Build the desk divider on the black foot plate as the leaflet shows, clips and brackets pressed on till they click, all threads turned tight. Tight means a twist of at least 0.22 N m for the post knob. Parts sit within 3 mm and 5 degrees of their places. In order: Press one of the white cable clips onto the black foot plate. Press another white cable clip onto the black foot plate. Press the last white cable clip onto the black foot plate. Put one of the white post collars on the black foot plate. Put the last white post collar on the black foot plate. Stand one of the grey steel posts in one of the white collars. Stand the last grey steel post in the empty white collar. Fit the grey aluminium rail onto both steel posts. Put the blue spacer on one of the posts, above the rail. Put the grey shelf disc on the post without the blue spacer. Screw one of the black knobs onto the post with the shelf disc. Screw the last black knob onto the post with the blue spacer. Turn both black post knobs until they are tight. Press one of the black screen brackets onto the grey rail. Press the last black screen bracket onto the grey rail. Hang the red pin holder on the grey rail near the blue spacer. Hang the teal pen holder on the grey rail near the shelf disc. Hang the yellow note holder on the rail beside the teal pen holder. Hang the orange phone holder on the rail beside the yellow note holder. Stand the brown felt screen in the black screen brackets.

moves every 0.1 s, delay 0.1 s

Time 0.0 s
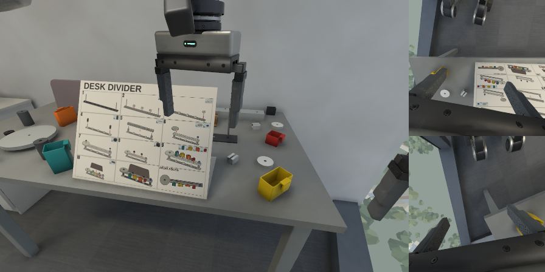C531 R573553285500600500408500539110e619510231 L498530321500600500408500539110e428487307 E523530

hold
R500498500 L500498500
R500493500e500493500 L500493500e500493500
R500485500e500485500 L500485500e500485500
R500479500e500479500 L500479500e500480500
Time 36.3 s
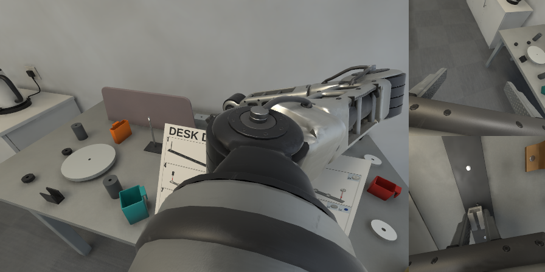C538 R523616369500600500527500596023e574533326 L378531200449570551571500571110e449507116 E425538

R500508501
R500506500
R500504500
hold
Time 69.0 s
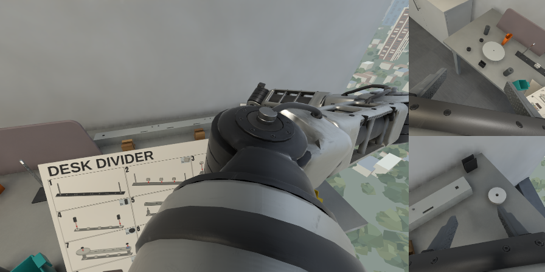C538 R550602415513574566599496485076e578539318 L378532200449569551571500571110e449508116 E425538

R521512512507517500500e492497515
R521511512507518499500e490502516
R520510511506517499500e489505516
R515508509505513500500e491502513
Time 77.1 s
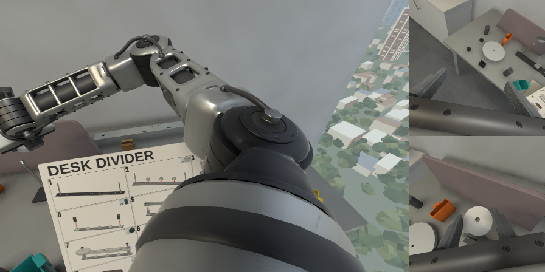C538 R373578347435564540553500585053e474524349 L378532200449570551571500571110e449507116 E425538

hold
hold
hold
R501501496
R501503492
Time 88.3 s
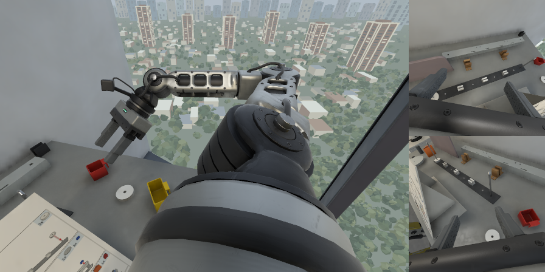C538 R437572330439560448436500577068e545539352 L378531200449569551571500571110e451508115 E425538

B525500500
hold
L503498499
hold
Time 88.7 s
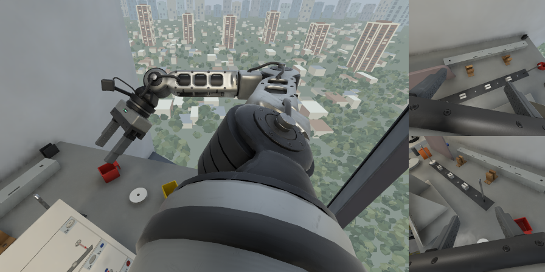C538 R438573330439560448436501577068e543539352 L378532200449570551571500571110e448507116 E425538

hold
hold
hold
R502500503500498500500
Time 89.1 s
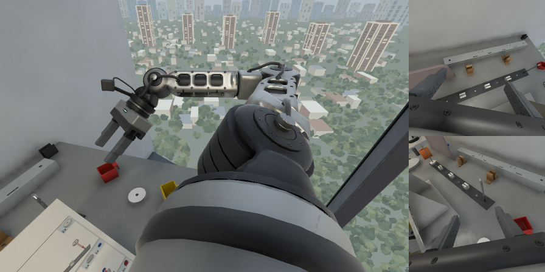C538 R438573330439560448436500577068e543539352 L378532200449569551571500571110e449508116 E425538

R505501508500496500500
R510504514500493500500
R513509518500489500508
R513519518499486501500
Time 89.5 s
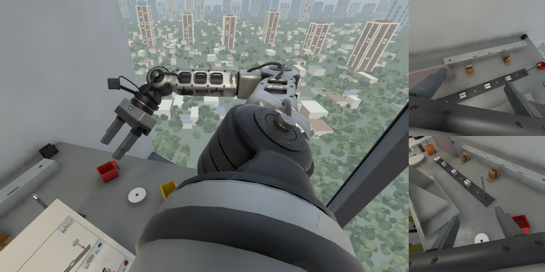C538 R441574335443560443430500571068e543539352 L378532200449569551571500571110e449508116 E425538

R511529514499484501500
R510538509500483500500
R508543506500483500500
R506545505500483501500
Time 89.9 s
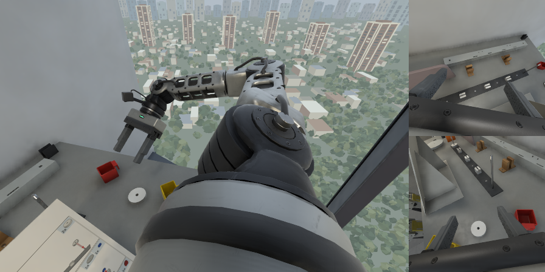C538 R445587340458558431415501552076e536536355 L378531200449569551571500571110e449508116 E425538

R506544504500483501500e457494509 Le500499500
R505538503500486500500e462501505
R505534502499488500500e465506503
R503523502500491501500e478507500
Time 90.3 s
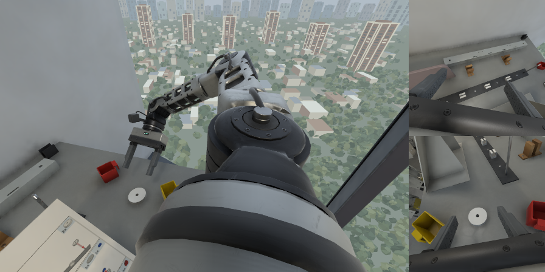C538 R448605341474557422405501532076e519534359 L378531200449569551571500571110e449507116 E425538

R502512501500495500500e488505500
R502506501
hold
R500500500501500500500
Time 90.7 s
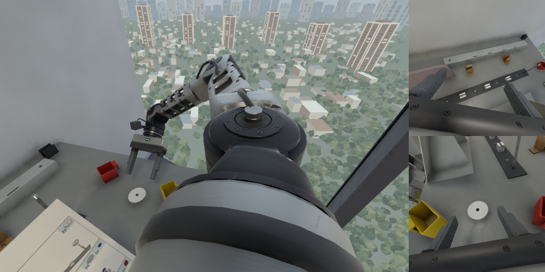C538 R448610342479557420403500526076e512536359 L378532200449569551571500571110e449507116 E425538

hold
hold
R500503498
R499506494
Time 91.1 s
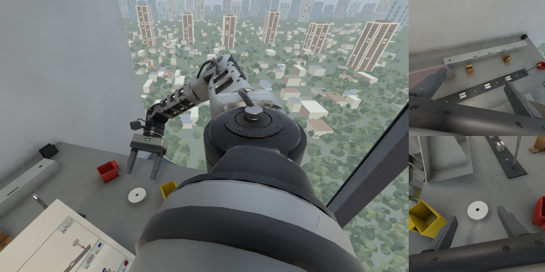C538 R448610342479558421403500526076e512536359 L378532200449569551571500571110e449507116 E425538

R497510489
R496513485
R497514485
R497512487
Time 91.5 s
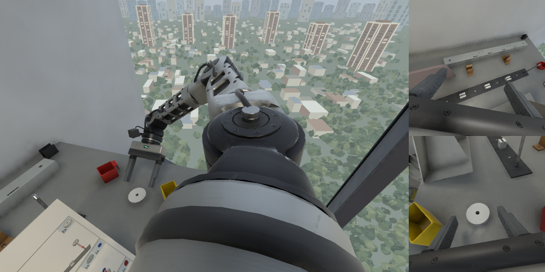C538 R447614337479557421403500525076e511537359 L378532200449570551571500571110e449507116 E425538

R497511489
R497511489
R498509491
R498506494
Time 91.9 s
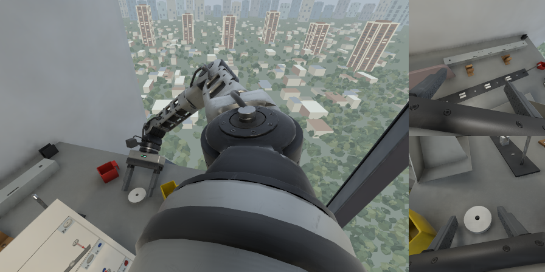C538 R446619332479557421403500525076e508539359 L378532200449570551571500571110e449507116 E425538

R499503497
hold
hold
hold
R500500500500500500472
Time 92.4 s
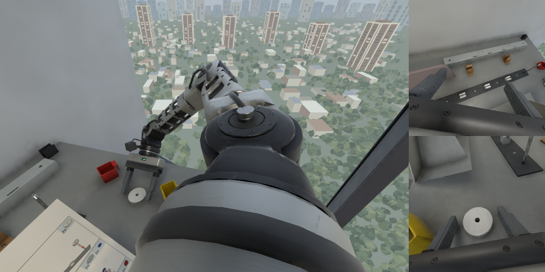C538 R446620331479558421403500526076e507539359 L378532200449569551571500571110e449507116 E425538

hold
hold
hold
R500498500
R500494500500500500493
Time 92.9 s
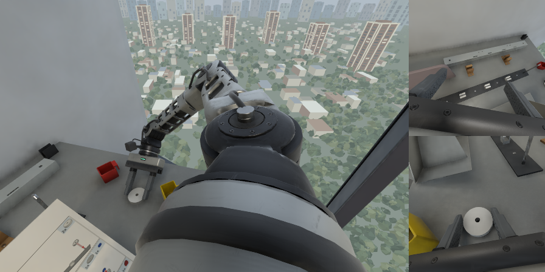C538 R446620331479558421403500526053e507539359 L378532200449569551571500571110e449507116 E425538

R500487500500500500504
R500480500
R500479500
R500484500
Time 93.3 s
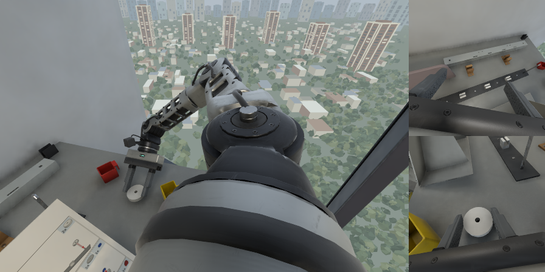C538 R446615331479558421403500526053e511537359 L378532200449569551571500571110e449507116 E425538

R500490500
hold
hold
hold
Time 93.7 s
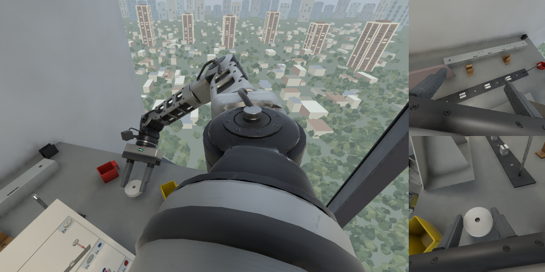C538 R446610331479558421403500526053e513536359 L378532200449569551571500571110e449507116 E425538

R497496499499501500500
R494490498499502500500
R489480496500505500500
R483471494501507500500
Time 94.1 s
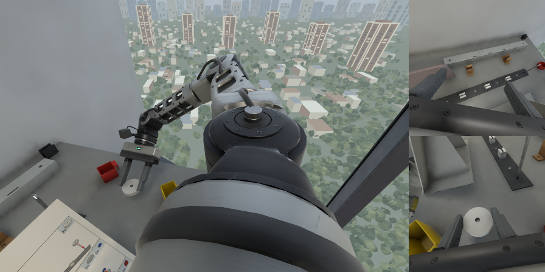C538 R444608330477557421404500528053e514536359 L378532200449570551571500571110e449507116 E425538

R478462492500509500500
R473457490500511500500
R467458489500512500500
R462462487500513500500
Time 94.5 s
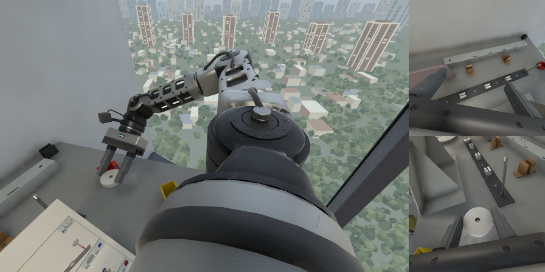C538 R434591326466558426409500542053e519533359 L378532200449569551571500571110e449507116 E425538

R456469484499513500500
R453476482499513500500
R450485481500513500500
R450492481500512501500e464491497
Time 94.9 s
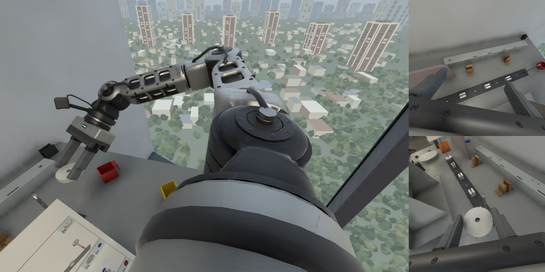C538 R414579319453558433419501558053e512531359 L378532200449570551571500571110e449507116 E425538

R455497484500510501500
R464500487500509500500
R475501491500506500500
R485501495500504500500
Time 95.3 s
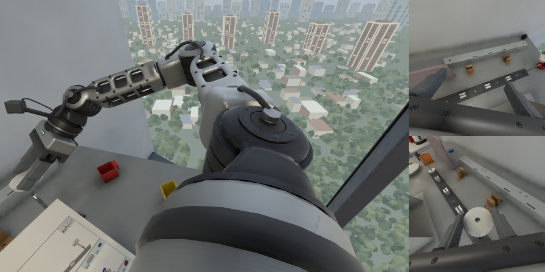C538 R397577312444557440428501569053e497528358 L378532200449570551571500571110e449507116 E425538

R493501498
hold
hold
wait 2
R504501499
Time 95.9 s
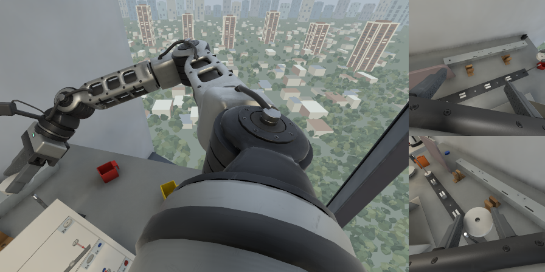C538 R394577312442557442429501571053e494527357 L378531200449569551571500571110e449507116 E425538

R508502497
R513504494
R517505492501500500500
R515506493
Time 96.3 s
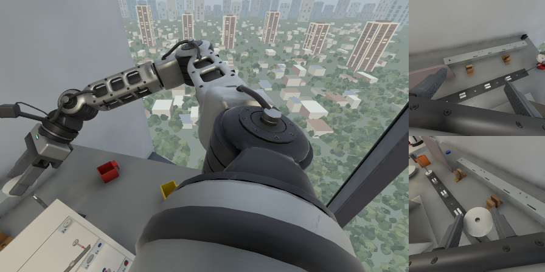C538 R397578310442557442429501571053e496528358 L378532200449570551571500571110e449507116 E425538

R510507496
R505509498
R502510499
R500509500
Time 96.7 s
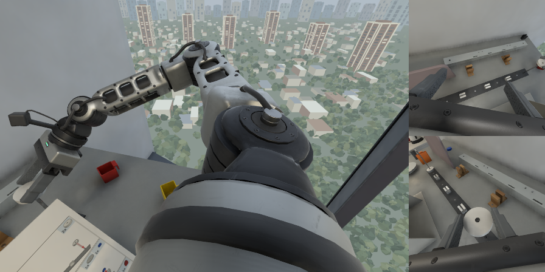C538 R402581308442558442429500571053e500528358 L378532200449570551571500571110e449507116 E425538

R500509500
R500508500
R500507500
hold
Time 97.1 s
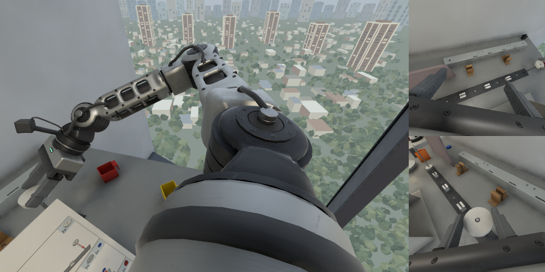C538 R402585308442558442429500571053e499530358 L378532200449569551571500571110e449507116 E425538

hold
hold
R500504500
R500510500
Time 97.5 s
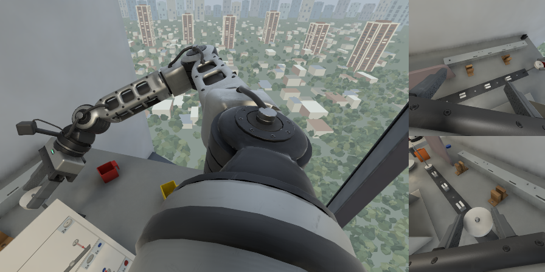C538 R402586308442558442429500571053e499530358 L378531200449569551571500571110e449507116 E425538

R500517500
R500522500
R500526500
R500527501
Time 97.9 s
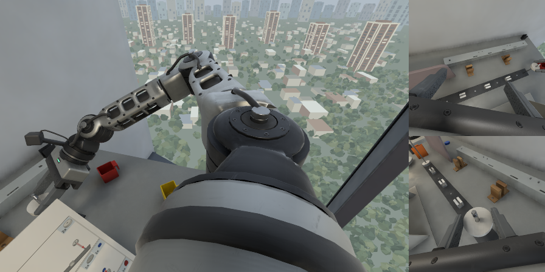C538 R402594308442558442429500571053e497533358 L378531200449569551571500571110e449507116 E425538

R500527500
R500527500
R501527500
R501526500
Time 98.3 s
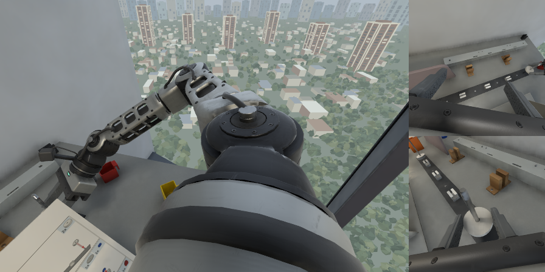C538 R402606308442558442429500571053e495540357 L378531200449570551571500571110e449507116 E425538

R500524500e493513496
R500522501e493512496
R500516500
R500511500
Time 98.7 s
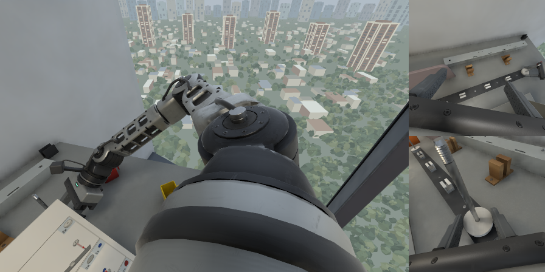C538 R402616308442558442429500570053e493546355 L378532200449569551571500571110e449507116 E425538

R500507500
R500506500
R500504500
hold
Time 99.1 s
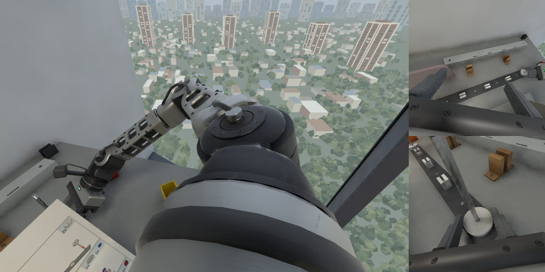C538 R402619308442558442429500571053e492548355 L378532200449570551571500571110e449507116 E425538

hold
R500501500
R500500501500500500515
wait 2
R500500500
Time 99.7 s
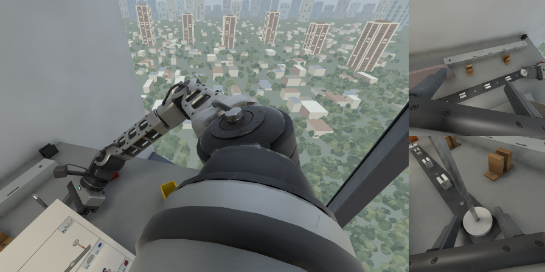C538 R402619308442558442429500571068e492549355 L378532200449570551571500571110e449507116 E425538

R501500500
R503497502
R506493506
R510487511
R514484514
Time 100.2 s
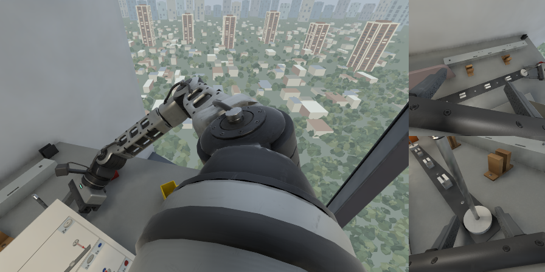C538 R403618309442558442429500571068e494547355 L378532200449569551571500571110e449507116 E425538

R512485512
R509491508
R504496504
hold
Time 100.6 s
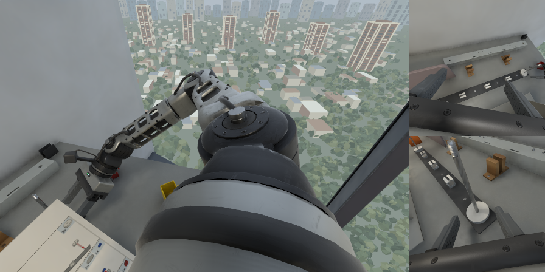C538 R408612314442558442429500571068e500543358 L378532200449569551571500571110e449507116 E425538

hold
hold
E501500
E512500
E533500
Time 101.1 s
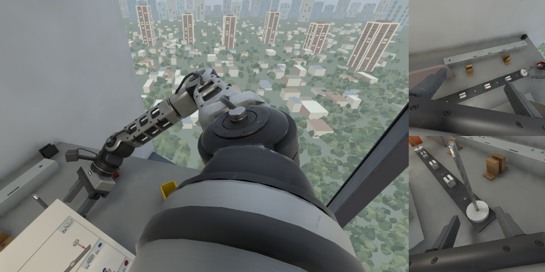C538 R408612315442558442429500571068e501543358 L378532200449569551571500570110e448507116 E425538

E561500
E589500
E616500
E638500
